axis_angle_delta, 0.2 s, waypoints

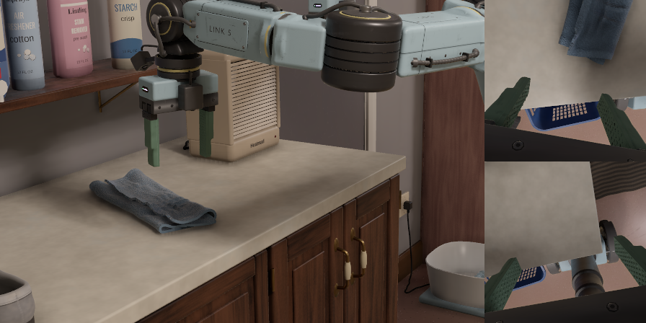R 421 22 1055, 0 0 -100, 0 -100 0, 110. L 375 564 981, 6 -1 -100, -33 -94 -1, 80. Camera -421 1465 1294, 58 -77 -27, -80 -59 -4

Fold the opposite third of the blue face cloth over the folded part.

done
